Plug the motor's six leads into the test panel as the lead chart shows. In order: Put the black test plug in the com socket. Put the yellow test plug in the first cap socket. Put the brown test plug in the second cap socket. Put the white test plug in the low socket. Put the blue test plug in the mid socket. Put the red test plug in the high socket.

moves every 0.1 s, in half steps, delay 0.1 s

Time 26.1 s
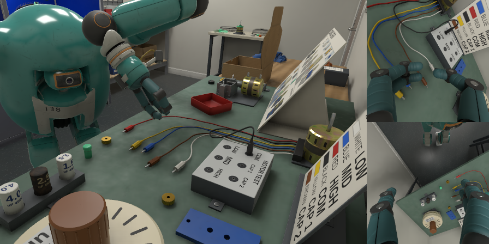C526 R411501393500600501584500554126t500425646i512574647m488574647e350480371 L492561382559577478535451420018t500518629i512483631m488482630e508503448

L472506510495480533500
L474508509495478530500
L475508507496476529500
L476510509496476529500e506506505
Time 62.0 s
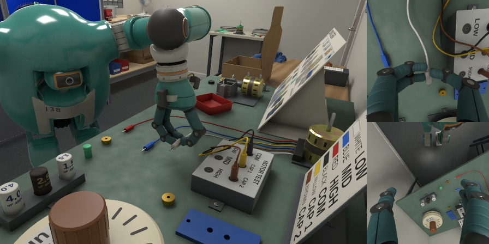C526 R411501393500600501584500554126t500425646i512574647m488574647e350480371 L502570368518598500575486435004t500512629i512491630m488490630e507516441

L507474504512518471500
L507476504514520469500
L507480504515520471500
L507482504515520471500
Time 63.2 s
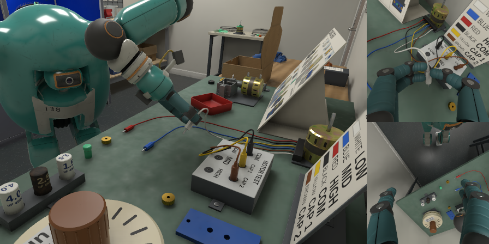C526 R411501393500600501584500554126t500425646i512574647m488574647e350480371 L510559371577564503524476406004t500512629i512491630m488490630e496504436

L517496505514518472500
L517498505514520472500
L517498505514520472500
L517498505512520471500
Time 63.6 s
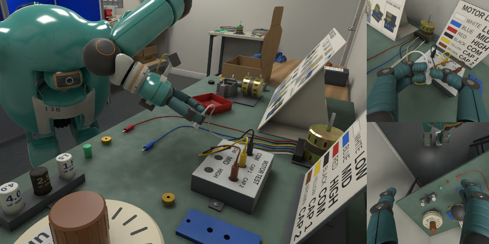C526 R411501393500600501584500554126t500425646i512574647m488574647e350480371 L514558372588547497505483402004t500512629i512491630m488490630e495503435

L519500503514520469500
L521502503515518471500
L521504503514518472500
L523504504512520471500
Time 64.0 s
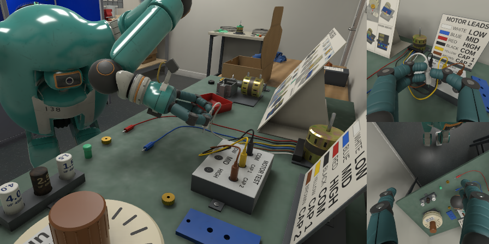C526 R411501393500600501584500554126t500425646i512574647m488574647e350480371 L519558372595527487488494401004t500512629i512491630m488490630e495503435

L526506504512520471500
L528510501514520472500
L528512498514518472500
L528518498510512479500
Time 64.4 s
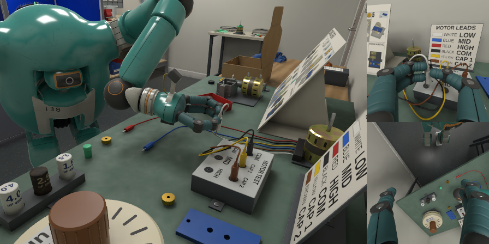C526 R411501393500600501584500554126t500425646i512574647m488574647e350480371 L525559372596507474474508404004t500512629i512491630m488490630e496504436

L527522497505508491500
L520518499
L511514499
L504510498500500500500
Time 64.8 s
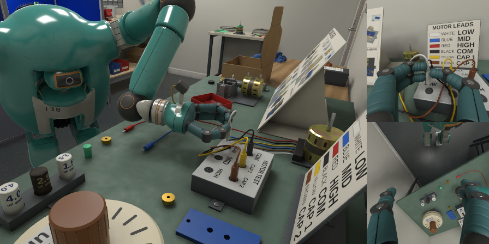C526 R411501393500600501584500554126t500425646i512574647m488574647e350480371 L530563372596504471471512405004t500512629i512491630m488490630e498507436

hold
hold
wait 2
L500504500498500499500
L500506500497500500500
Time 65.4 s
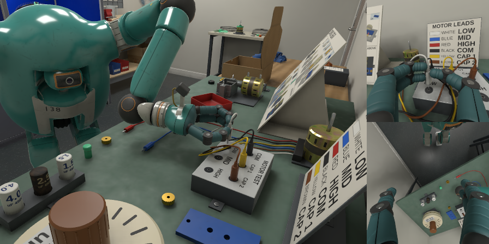C526 R411501393500600501584500554126t500425646i512574647m488574647e350480371 L530564372596504471471511405004t500512629i512491630m488490630e498508435

L502508501497500500500
L502508501
L500510500
L500510500
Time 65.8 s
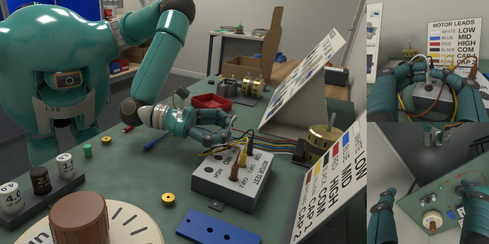C526 R411501393500600501584500554126t500425646i512574647m488574647e350480371 L530566372596503471471510405004t500512629i512491630m488490630e498510435

L500510500
L500510500
L500510500
hold
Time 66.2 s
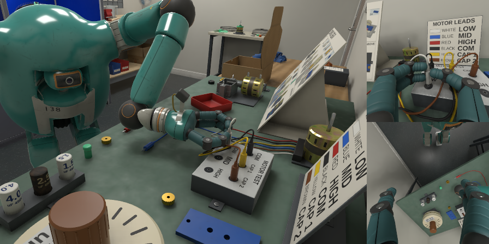C526 R411501394500600501584500554126t500425646i512574647m488574647e350480371 L530567372596503471471510405004t500512629i512491630m488490630e498511434

hold
L500512500
L500516500
L500518500
L500520500
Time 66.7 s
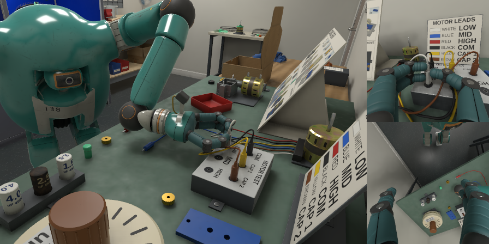C526 R411501394500600501584500554126t500425646i512574647m488574647e350480371 L530568372596503471471510405004t500511629i512491630m488489630e498512434

L500524500
L500528500
L502530501
L502532501
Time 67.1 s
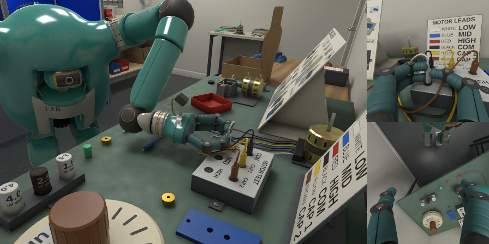C526 R411501394500600501584500554126t500425646i512574647m488574647e350480371 L530570372596502471471509405004t500512629i512491630m488489630e498513433

hold
hold
hold
L500514500
L500504500
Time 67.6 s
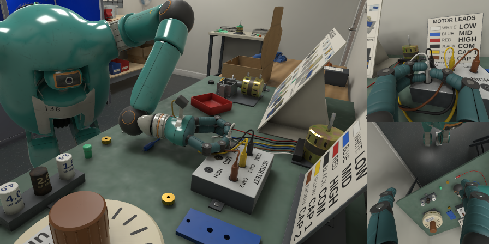C526 R411501394500600501584500554126t500425646i512574647m488574647e350480371 L530570372596502471471509405004t500512629i512491630m488489630e498513433

L500500500
L500498500
hold
hold
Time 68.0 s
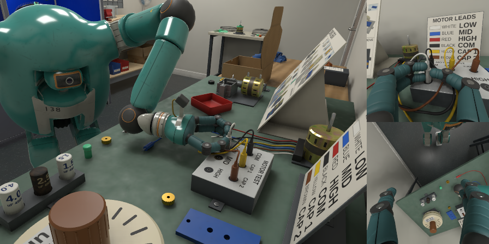C526 R411501393500600501584500554126t500425646i512574647m488574647e350480371 L530570372596503471471510405004t500512629i512491630m488490630e498513433

Lt500487491i500510494m500512493
Lt500494496i500503498m500505497
Lt500503499i500495500m500497499
Lt500506500i500492501m500493500
Lt500507500i500491501m500493500
Lt500505501i500494501m500495501
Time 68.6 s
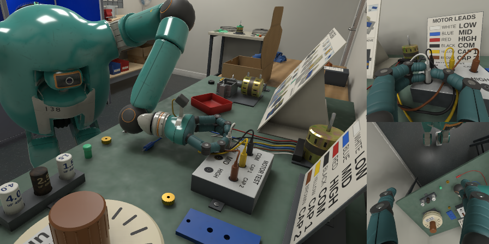C526 R411501393500600501584500554126t500425646i512574647m488574647e350480371 L530570372596503471471510405012t500515629i512486630m488486630e498513433

Lt500502501i500498501m500498501
hold
Li500501500
Lm500501500
hold
Lt500499500
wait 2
L494500500
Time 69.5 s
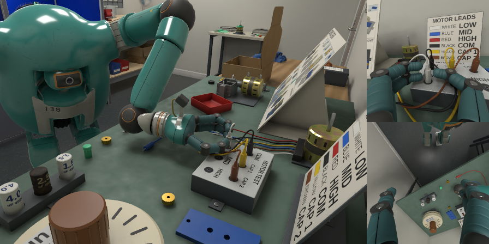C526 R411501393500600501584500554126t500425646i512574647m488574647e350480371 L530570372596503471471510405017t500518630i512483631m488483631e498513433

L487500502t500501500
L476498506
L468494509499500502500
L464490511492498506500
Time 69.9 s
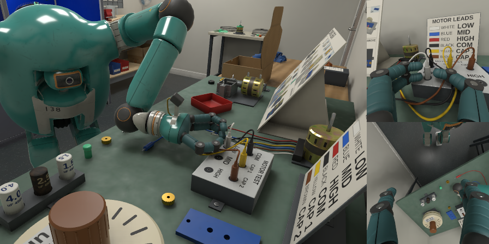C526 R411501393500600501584500554126t500425646i512574647m488574647e350480371 L525569373596504471470510405018t500518630i512483631m488483631e497512433

L463488512484498512500
L460486513479500518500
L460486513475500526500
L462484510473500527500e510482516
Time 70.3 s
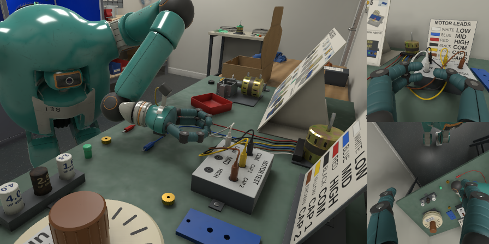C526 R411501393500600501584500554126t500425646i512574647m488574647e350480371 L516566376595512470471491405018t500518630i512483631m488483631e498509435

L465484509473500527500e500466516
L468486509477500530500e503468518
L471486509478498531500e513476525
L471488509480498533500
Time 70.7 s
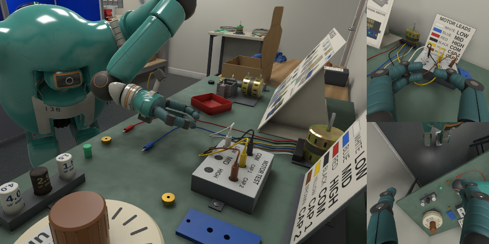C526 R411501393500600501584500554126t500425646i512574647m488574647e350480371 L509564378590527467476468408018t500518630i512483631m488483631e499503439

L472488508482500532500
L475486507484498534500
L475488507485496535500
L475490507488496535500
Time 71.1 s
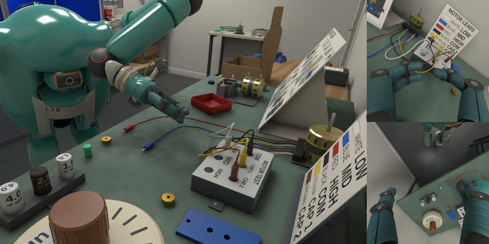C526 R411501393500600501584500554126t500425646i512574647m488574647e350480371 L502561380582545464488452413018t500518630i512483631m488483631e504501446

L476492506492494536500
L478492507494492537500
L479492506495490536500
L482494505497488534500e510494519
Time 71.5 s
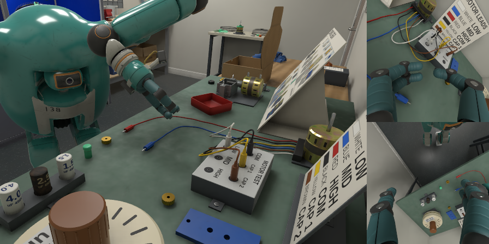C526 R411501393500600501584500554126t500425646i512574647m488574647e350480371 L497560381569564465507447416018t500518630i512483631m488483631e508500451

L483496504498488536500e508494518
L483496504501486535500
L483498504502484534500
L485500502502482534500
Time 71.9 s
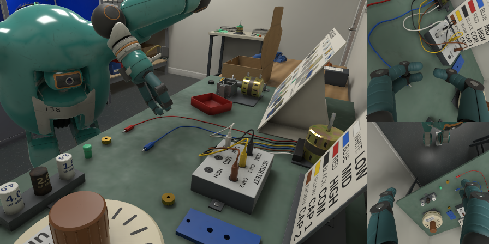C526 R411501393500600501584500554126t500425646i512574647m488574647e350480371 L493559382553580472530452418018t500518630i512483631m488483631e510499454

L487500502504480532500
L490502502503480530500
L489502501503478530500
L489504504505476531500e510518501
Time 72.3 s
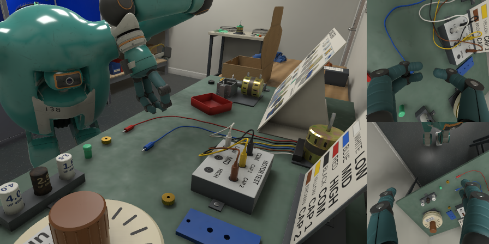C526 R411501393500600501584500554126t500425646i512574647m488574647e350480371 L489560383536591482553463423018t500518630i512483631m488483631e511501455

L490506502503476530500
L493508502505476528500
L493508502505476528500
L493512502503474527500
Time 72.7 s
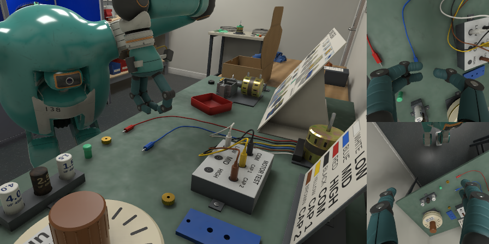C526 R411501393500600501584500554126t500425646i512574647m488574647e350480371 L487561384518598490572480434018t500518630i512483631m488483631e513505455

L493514502505472525500
L493516502505472525500
L494522500503474524500
L497532500501484514500
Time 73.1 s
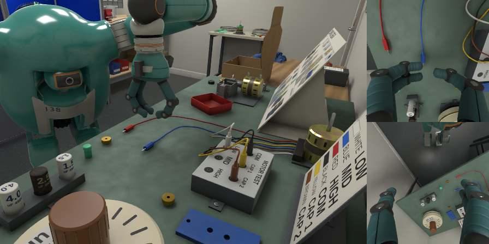C526 R411501393500600501584500554126t500425646i512574647m488574647e350480371 L485565384501600495587497451018t500518630i512483631m488483631e515509455

L497540503500494506500
L497534500500498503500
L500522500
L500510500
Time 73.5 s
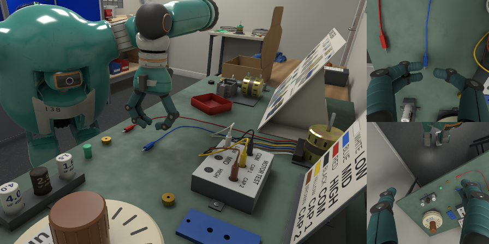C526 R411501393500600501584500554126t500425646i512574647m488574647e350480371 L484572384498600495588500453018t500518630i512483631m488483631e516512455

hold
hold
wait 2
L497508503
L496516507
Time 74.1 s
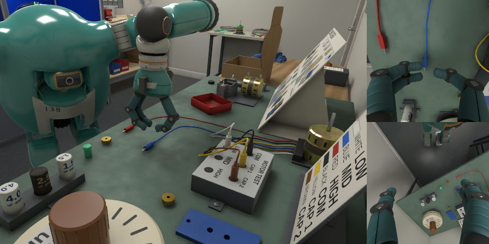C526 R411501393500600501584500554126t500425646i512574647m488574647e350480371 L484572384498600495588500453018t500518630i512483631m488483631e516513455

L496522507
L496526505
L497530503500502500500
L499530502
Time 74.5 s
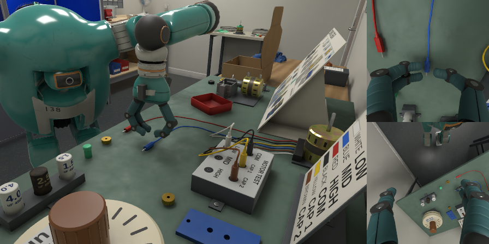C526 R411501393500600501584500554126t500425646i512574647m488574647e350480371 L484578386498600496588500453018t500518630i512483631m488483631e517515456

L499528502
L499528502
L500524500e498502496
L500518500e500500500
